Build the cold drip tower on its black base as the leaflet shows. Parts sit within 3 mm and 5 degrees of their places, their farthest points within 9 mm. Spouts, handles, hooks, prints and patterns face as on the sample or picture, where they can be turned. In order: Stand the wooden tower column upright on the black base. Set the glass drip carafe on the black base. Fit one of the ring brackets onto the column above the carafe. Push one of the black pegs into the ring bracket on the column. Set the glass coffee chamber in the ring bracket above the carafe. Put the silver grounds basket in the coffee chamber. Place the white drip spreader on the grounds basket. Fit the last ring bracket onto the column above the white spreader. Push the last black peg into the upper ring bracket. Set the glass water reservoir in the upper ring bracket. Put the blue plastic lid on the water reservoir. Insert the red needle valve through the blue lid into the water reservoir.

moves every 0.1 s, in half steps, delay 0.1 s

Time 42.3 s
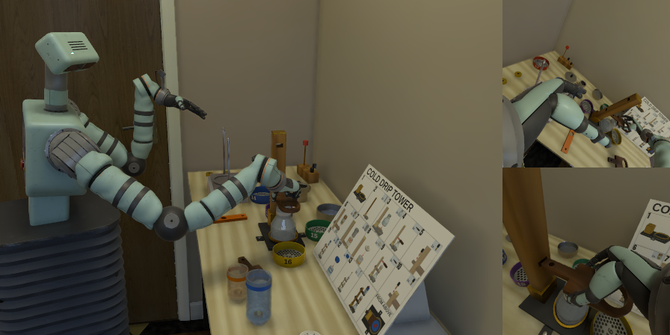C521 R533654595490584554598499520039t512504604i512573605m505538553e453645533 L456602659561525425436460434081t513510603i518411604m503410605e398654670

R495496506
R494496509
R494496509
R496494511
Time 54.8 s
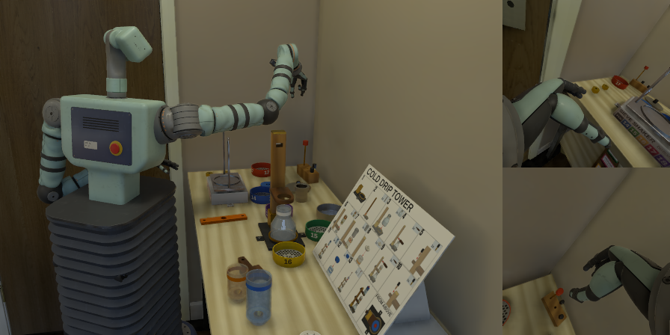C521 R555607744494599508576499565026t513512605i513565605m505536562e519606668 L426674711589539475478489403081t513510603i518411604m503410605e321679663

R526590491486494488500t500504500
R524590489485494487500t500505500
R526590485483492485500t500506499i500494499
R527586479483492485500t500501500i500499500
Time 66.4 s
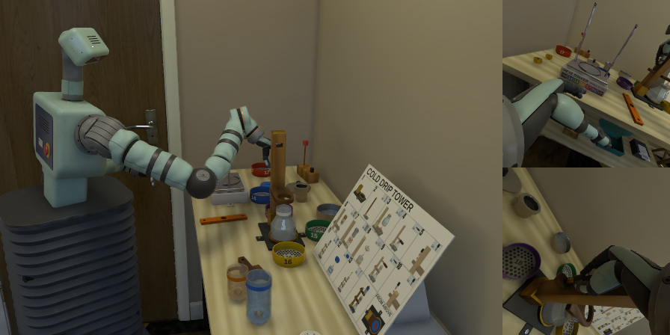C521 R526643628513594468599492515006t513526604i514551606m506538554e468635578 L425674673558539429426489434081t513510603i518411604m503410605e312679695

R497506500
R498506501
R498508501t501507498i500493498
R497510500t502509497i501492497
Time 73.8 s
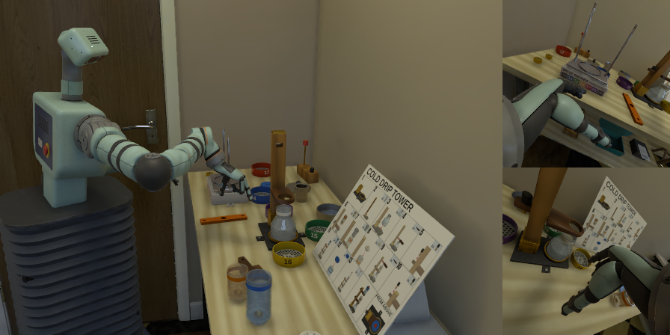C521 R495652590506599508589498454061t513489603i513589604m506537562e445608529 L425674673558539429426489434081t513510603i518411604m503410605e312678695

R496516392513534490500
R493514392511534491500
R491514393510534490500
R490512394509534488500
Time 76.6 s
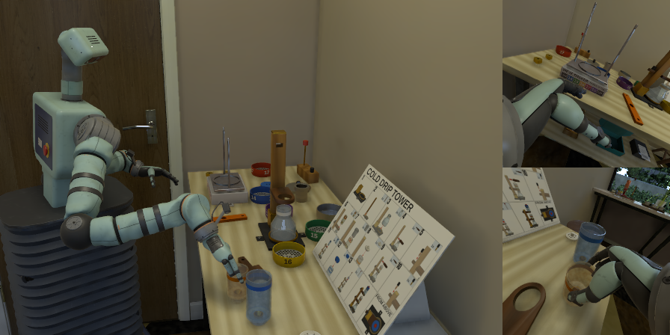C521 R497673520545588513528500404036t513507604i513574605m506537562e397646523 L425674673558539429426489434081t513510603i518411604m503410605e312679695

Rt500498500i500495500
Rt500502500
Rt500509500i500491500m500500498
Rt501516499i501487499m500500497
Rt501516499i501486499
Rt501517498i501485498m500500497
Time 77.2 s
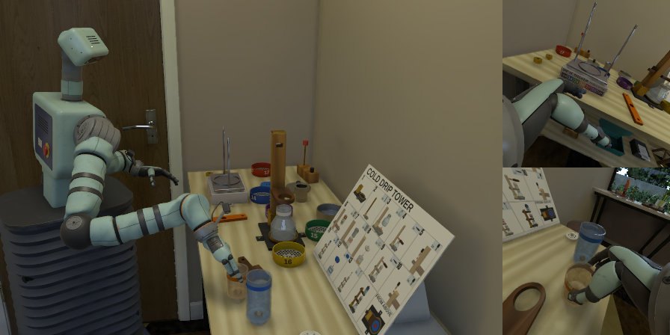C521 R497673520545588513528500404034t513507605i513570605m506537561e397646523 L425674673558539429426489434081t513510603i518411604m503410605e312679695

R498492501m500500497
R500474503
R504452509500496500500i501484498m500500497e510478487
R516444533498488501500e526472485
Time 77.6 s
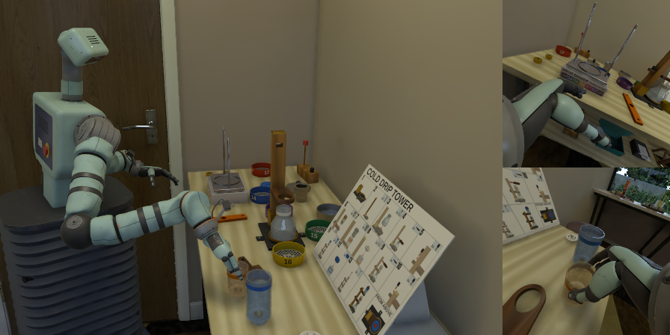C521 R497670520545588513528500404032t513509605i513570605m506537557e398645523 L425674673558539429426489434081t513510603i518411604m503410605e312679695

R528444559500480503500
R538446576500476503500t500515498m500500498
R543450583500474503500
R541450587500472503500
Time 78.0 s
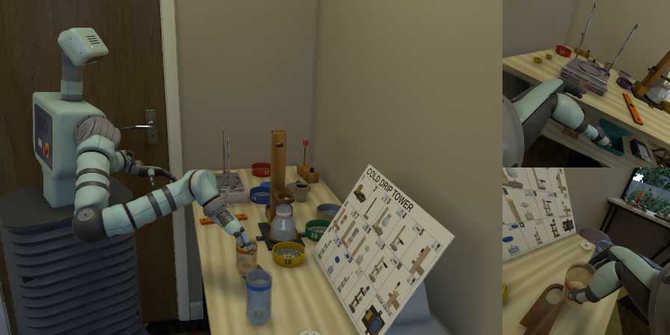C521 R503660531542589518540500408032t513509605i512570605m506537555e406640521 L425674673559539429426489434081t513510603i518411604m503410605e312679695

R540446588498472501500t501516498m500501499
R536444586500474500500
R534442584502474499500
R534442584502474499500
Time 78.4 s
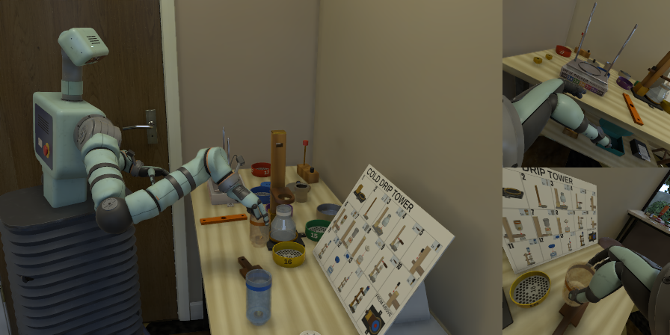C521 R512648552535590526559500420033t512509604i512570605m506538553e421633522 L425674673559539429426489434081t513510603i518411604m503410605e312679695

R534442584502474499500
R534442584503474500500
R536444586503476500500
R537448588503476498500
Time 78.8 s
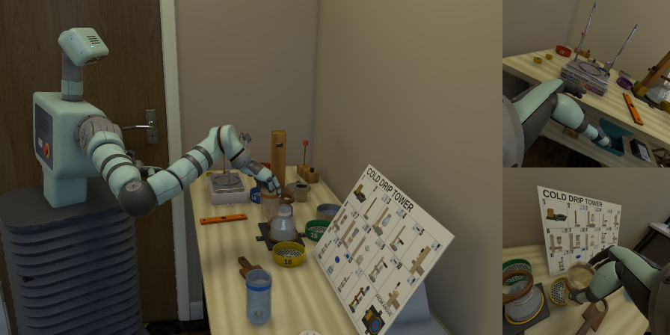C521 R520637571529590533574501432033t512509604i512570605m506538553e436624525 L425674673559539429426489433081t513510603i518411604m503410605e312679695

R538452589503474498500
R540462588503476498500
R539476581503478498500
R525500556504484499500
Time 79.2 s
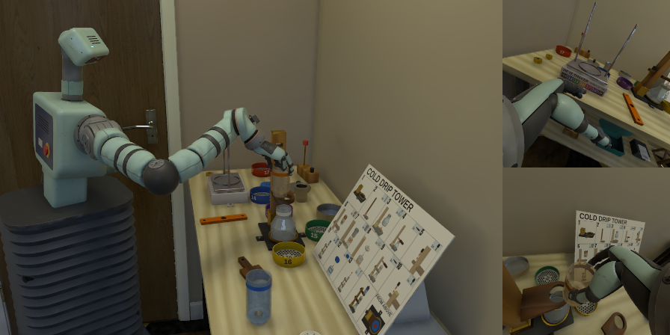C521 R529628591524589538584501446033t512509604i512570605m506538553e449613533 L425674673559539429426489433081t513510603i518411604m503410605e312679695

R512520529502492499500
R501516512502496499500
R498504504
hold
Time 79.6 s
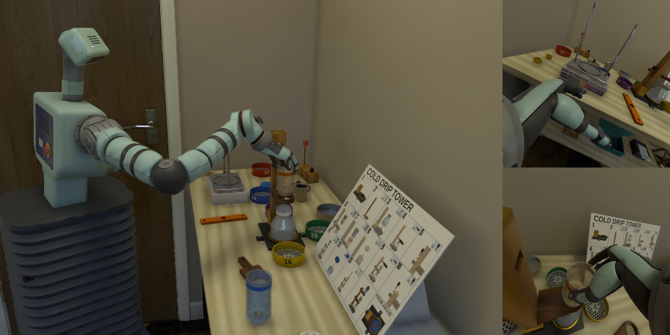C521 R532632597521589541588501452033t512509604i512570605m506538553e453614537 L425674673558539429426489434081t513510603i518411604m503410605e312679695

hold
hold
R497500500
R496504501
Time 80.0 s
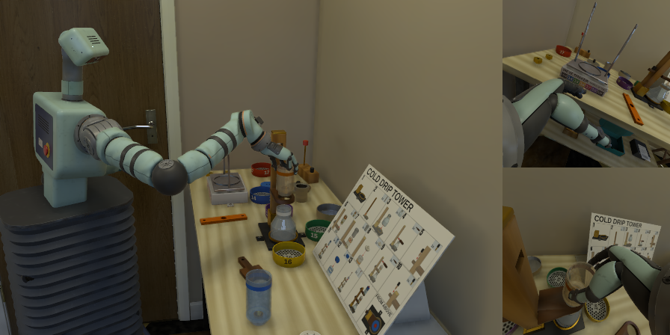C521 R532632597521589541588501452033t512509604i512570605m506538553e453615537 L425674673558539429426489434081t513510603i518411604m503410605e312679695

R496504501
R497504502
R498506501
R497506500
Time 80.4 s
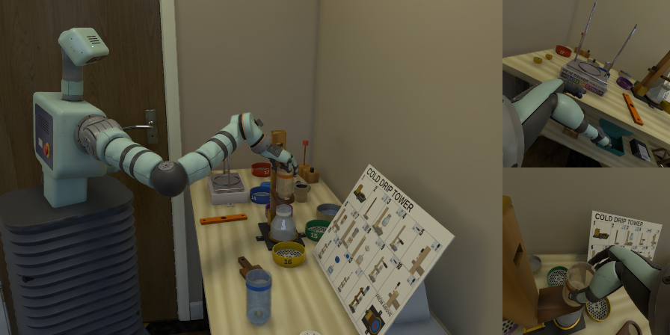C521 R532634597521589541588501452033t512509604i512570605m506538553e453616537 L425674673558539429426489434081t513510603i518411604m503410605e312679695

R497506500
R496504501
R496504501
R496506501e500514503
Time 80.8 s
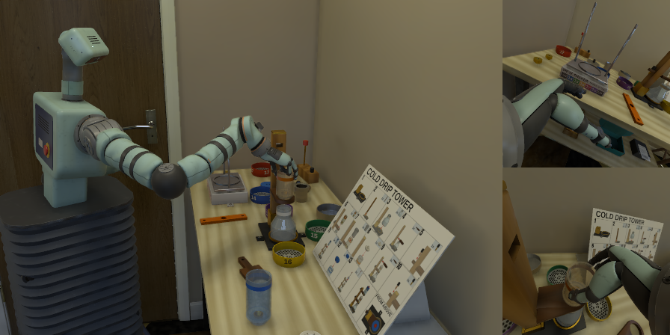C521 R532636597521589541588501452033t512509604i512570605m506538553e453617537 L425674673558539429426489434081t513510603i518411604m503410605e312679695

R497506500
R497504500
R497500500
Rt500516498
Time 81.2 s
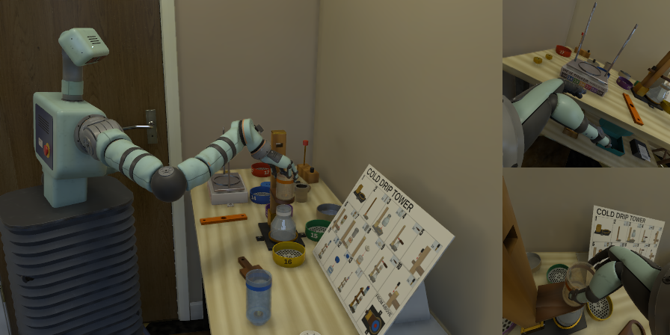C521 R532638597521589541588501452033t512509604i512570605m506538553e453619538 L425674673558539429426489434081t513510603i518411604m503410605e312679695

hold
R497496502
Rt500512499i501488499
R497496500t500504500i500496500
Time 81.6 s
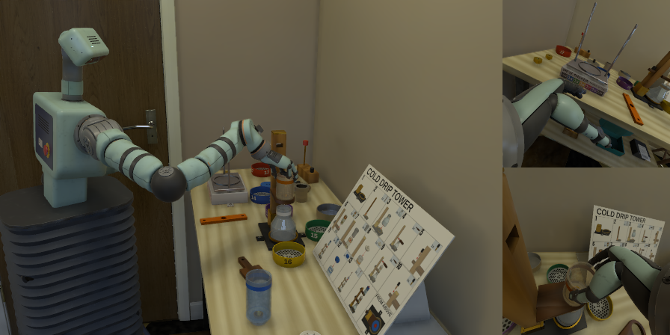C521 R532638597521589541588501452033t512509604i512570605m506538553e453619538 L425674673558539429426489434081t513510603i518411604m503410605e312679695

R497494500t500499500i500501500
R497494500t501499500i500501500
R497494500t501498500i500502500
Rt501498500i500502500
Rt500494500i500505500m500500501
Rt500491500i500508500m500499504
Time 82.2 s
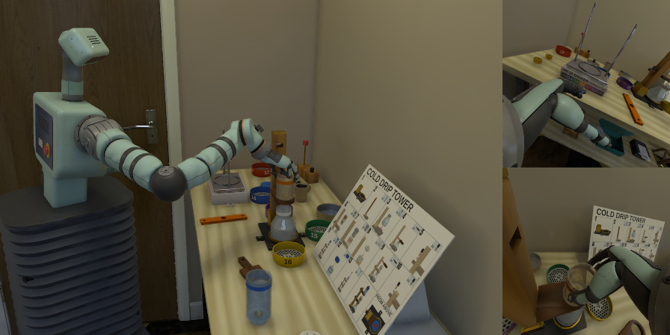C521 R532638597521589541588501452037t512506604i512573605m506538553e452619537 L425674673558539429426489434081t513510603i518411604m503410605e312679695

Rm500498506
R497494500t501496500m500499506
Ri501501500m500500505
R496492498t501498500i501503500
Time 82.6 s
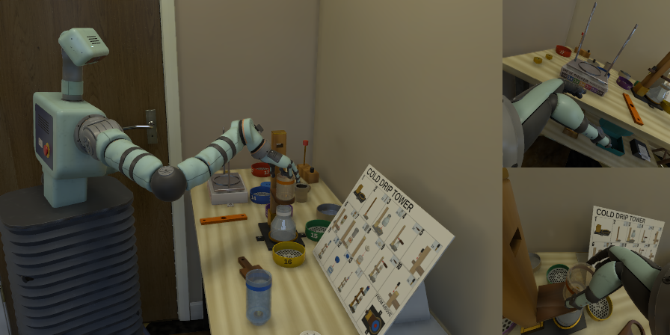C521 R532638597521589541588501452049t512497604i512581605m506536559e452619537 L425674673558539429426489434081t513510603i518411604m503410605e312679695

R494474495t500493499i500508499
R488452491t500492499i500507499m500500501
R484434499
R481422515
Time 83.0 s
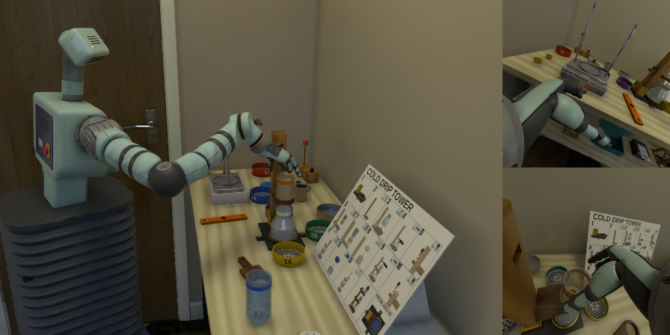C521 R531631595521589541588501452059t513491604i513589604m506537562e452616536 L425674673558539429426489434081t513510603i518411604m503410605e312679695

R475416537502500499500
R472414552
R469414559502500499500e527452529
R469414561e533464540 Le500498500
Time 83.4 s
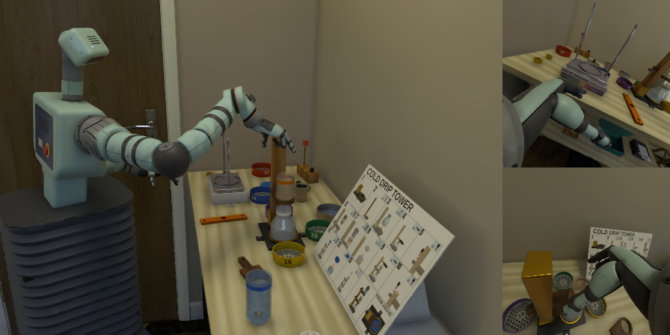C521 R526613604522588541587501451061t513489603i513589604m506536562e455603539 L425674673559539429426489433081t513510603i518411604m503410605e312679695

R475422569503500498500e543474556
R481432580506498495500e546488563
R490464593509498496500
R504492598511500494500
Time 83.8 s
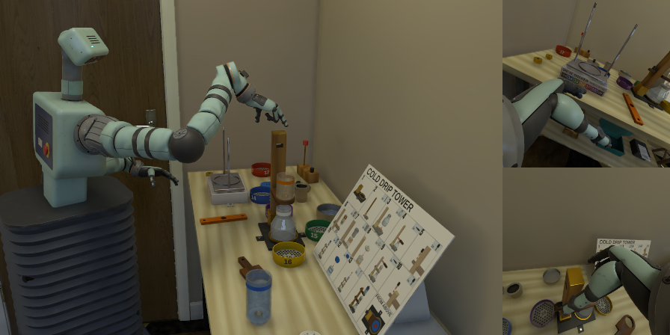C521 R522599620524587544587501452061t513489603i513589604m506536562e464597550 L425675673558539429426489434081t513510603i518411604m503410605e312678695

R518524592511500491500
R523552583513500490500
R526568571512500493500
R529576561510500493500
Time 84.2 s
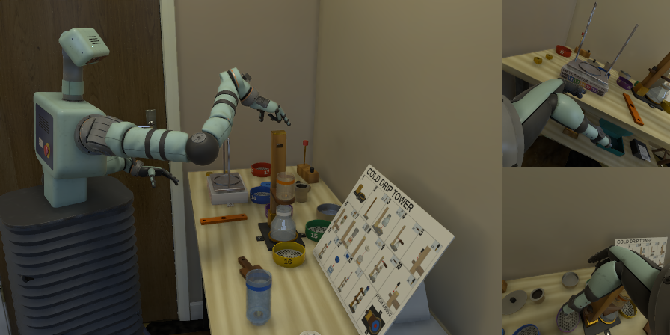C521 R526607640528582551587500451061t513489603i513589604m506536562e472604565 L425674673558539429426489434081t513510603i518411604m503410605e312679695

R530582553508500494500
R531586547506500495500
R532590541505500496500
R531594537505500496500
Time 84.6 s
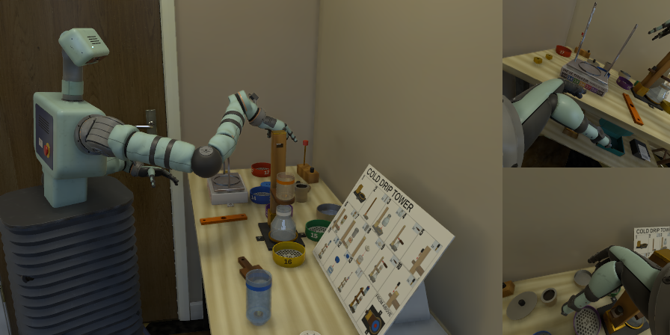C521 R533625652530578555587500451061t513489603i513589604m506536562e473617574 L425674673558539429426489434081t513510603i518411604m503410605e312679695

R531594531505500496500
R532594529505500496500
R532594529
R533594530503502498500
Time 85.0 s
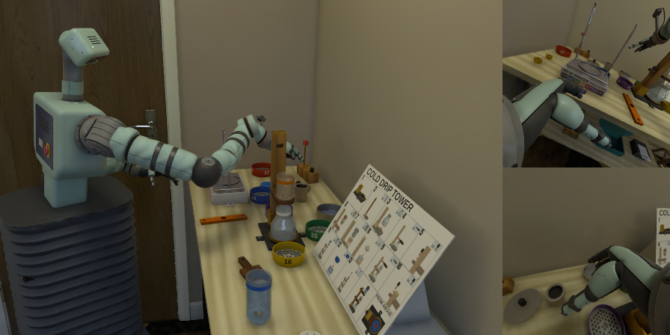C521 R541646659531576557587500452061t513489603i513589604m506536562e472627580 L425674673558539429426489434081t513510603i518411604m503410605e312679695

R531590531503502498500e491528544
R529584531503500498500e491522547
R522564526e492516546
R515542519500500497500
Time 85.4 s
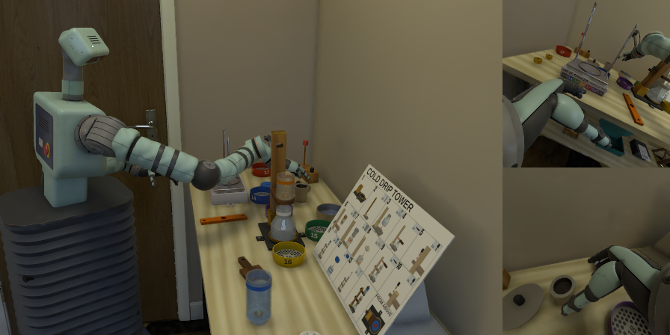C521 R548665667532575558587500451061t513489603i513589604m506536562e470634590 L425674673558539429426489434081t513510603i518411604m503410605e312678695

R507518510
R501504502
hold
hold
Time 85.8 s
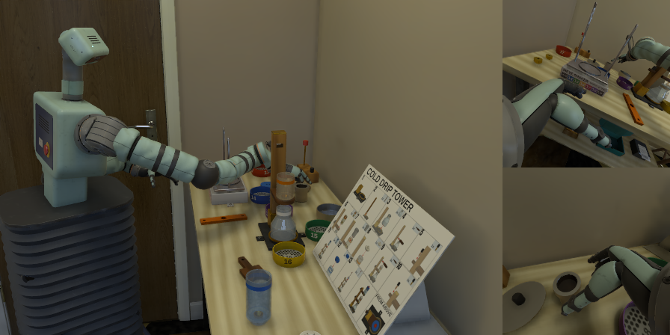C521 R549669670533574558587499451061t513489603i513589604m506536562e469635596 L425674673558539429426489434081t513510603i518411604m503410605e312678695

hold
hold
R504508509t500510501i500495501
R513522520i500490501
R515528523500500500500t500508501i500495501
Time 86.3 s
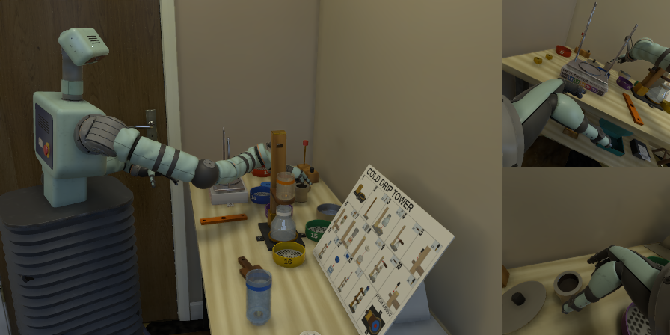C521 R550671671533574558587500451054t513494604i513585605m506536562e469635597 L425674673558539429426489434081t513510603i518411604m503410605e312678695

R513528523t500503500i500497499
R509524521t500503500i500501500
R505520516t500508501i500494501m500500499
R500508507500500500500t499500500i500498500m500500501
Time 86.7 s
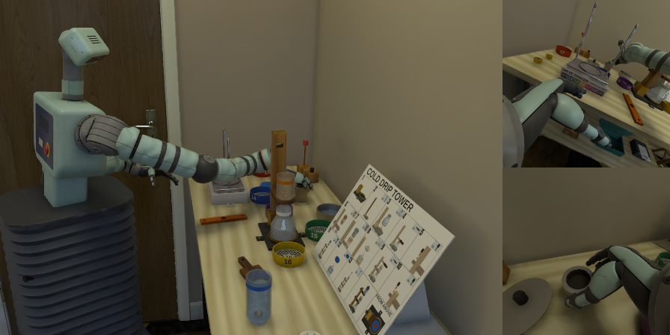C521 R554678676533574558587500451046t513500604i513581605m506536562e468635607 L425674673558539429426489434081t513510603i518411604m503410605e312678695

Rt500498500
Rm500500501
R499496498
hold
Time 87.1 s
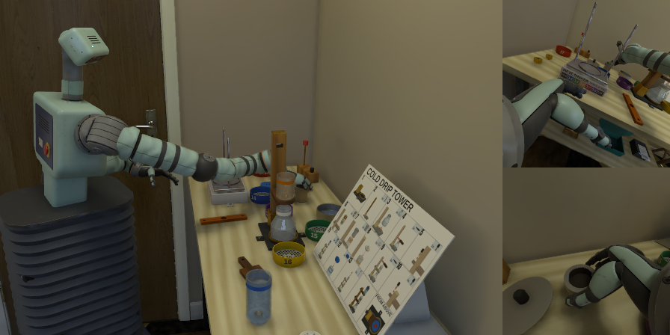C521 R554679676532574558587500451045t513500605i513578605m506536563e467635610 L425674673558539429426489434081t513510603i518411604m503410605e312678695

hold
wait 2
R496494498
hold
hold
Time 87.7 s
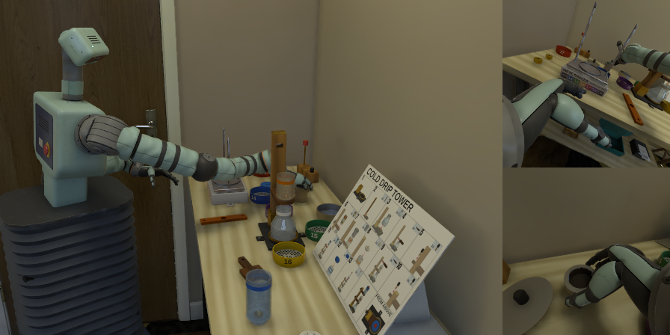C521 R554679676533574558587500451045t513500605i513578605m506536563e467634610 L425674673558539429426489434081t513510603i518411604m503410605e312678695

hold
Rt500504500i500495500
hold
Rt500504500i500495500
Rt500504500i500495500
Rt500504500i500495500
Rt500504500i500495500
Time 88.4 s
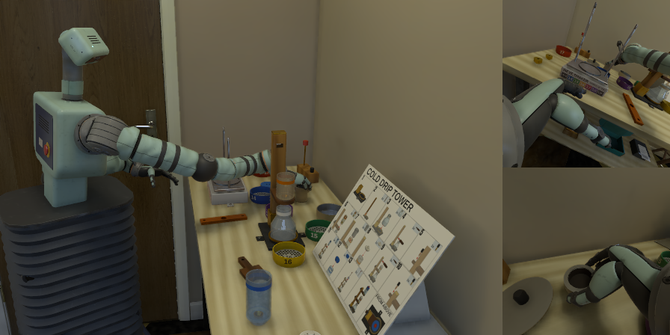C521 R554679676532574558587500451037t513504605i513572605m506536563e467634610 L425674673558539429426489434081t513510603i518411604m503410605e312678695

Rt500503500m500500499
Rt501509500i501490500m500500498
Rt501516499i501484498m500500497
Rt501517499i501484498m500500497
Rt501518499i501483498m500500497
Rm500500497
hold
Rt501518498m500500497
hold
R496482498
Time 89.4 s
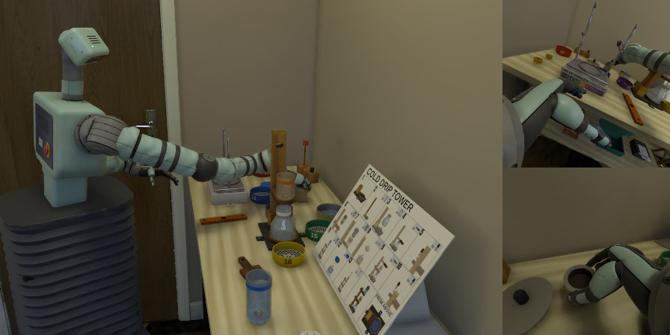C521 R554679676532574558587500451035t513506605i513569605m506537557e467634610 L425674673558539429426489434081t513510603i518411604m503410605e312678695

R496460498m500500498
R496438491
R493420480498500501500e518478461
R488408471497500502500i502482498m500501499e520472454
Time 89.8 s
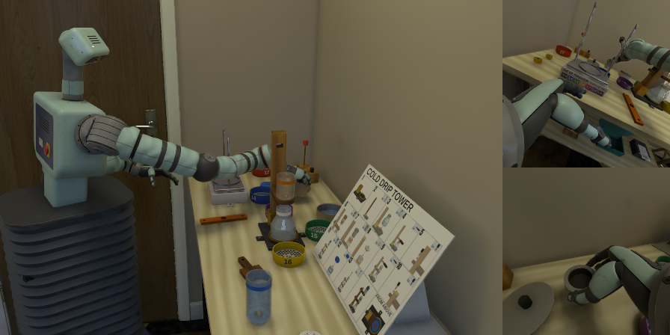C521 R554672676533574558587500451034t513506604i512570605m506537554e469633606 L425674673558539429426489434081t513510603i518411604m503410605e312678695

R488400464495500504500e516470455
R488398461e516466458
R487398460497498502500
R489400456495500504500
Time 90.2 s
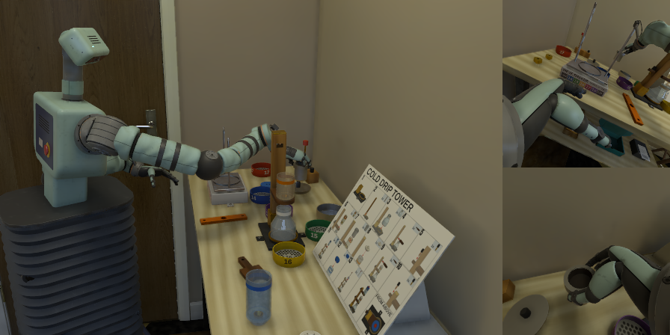C521 R552651668531576556587500451035t513506604i513570605m506538553e473627595 L425674673558539429426489434081t513510603i518411604m503410605e312678695

R492400450495500504500
R497406444495500504500
R504412436497502502500
R513422427
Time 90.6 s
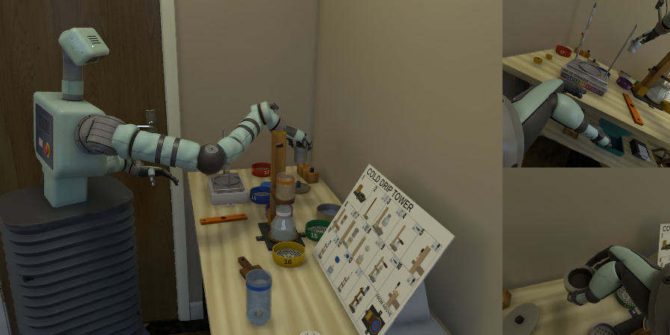C521 R550631657529579554587501451035t513506604i513570605m506538553e475619587 L425674673558539429426489434081t513510603i518411604m503410605e312678695

R519432420500502503500
R523442412500504503500e498464458
R524452409498506501500e494468456
R516462405500508500500
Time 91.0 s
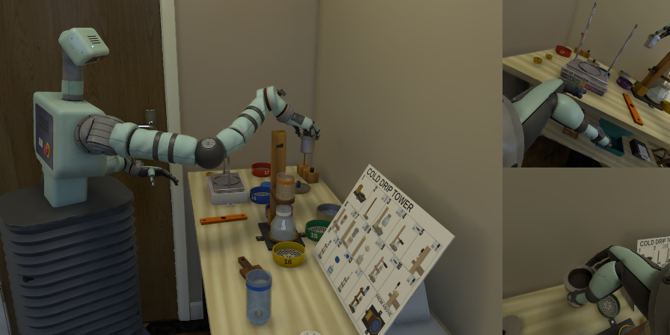C521 R555617640529580553586502450035t513506604i513570605m506538553e475611578 L425674673558539429426489434081t513510603i518411604m503410605e312678695

R500470402503510500500
R480478402504512499500
R457486407505514496500
R436496416506514495500
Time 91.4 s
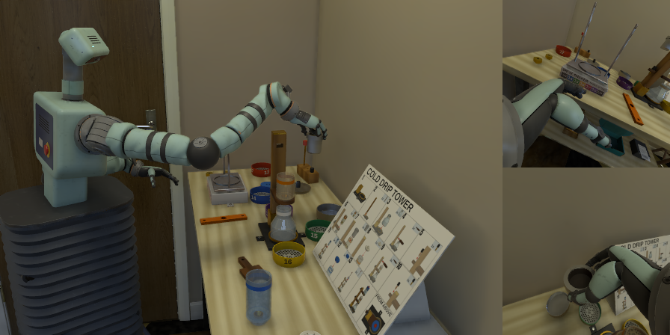C521 R556611618533579552582503443035t513506604i513570605m506538553e471608564 L425674673558539429426489434081t513510603i518411604m503410605e312678695

R421506427508514497500
R423510443506514498500
R437508460503512498500
R450508468502508499500e445426454
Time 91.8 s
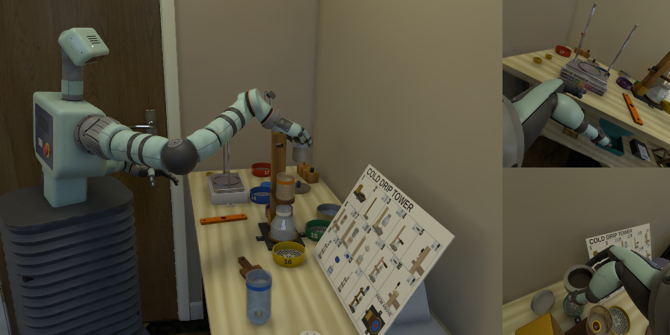C521 R542612602541575552576503435035t513506604i513570605m506538553e458601542 L425674673558539429426489434081t513510603i518411604m503410605e312678695

R455510471503508500500e446428463
R464518480e467474477
R477528490500502500500e485514484
R490522493500502500500e497520492
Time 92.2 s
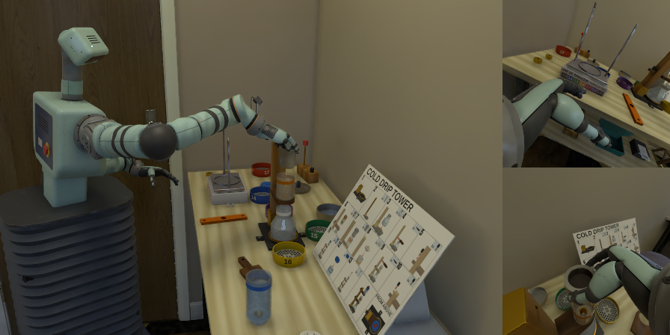C521 R533615596545573551572504431035t513506604i513570605m506538553e448590534 L425674673558539429426489434081t513510603i518411604m503410605e312678695

Re496506495
R496496501
hold
hold
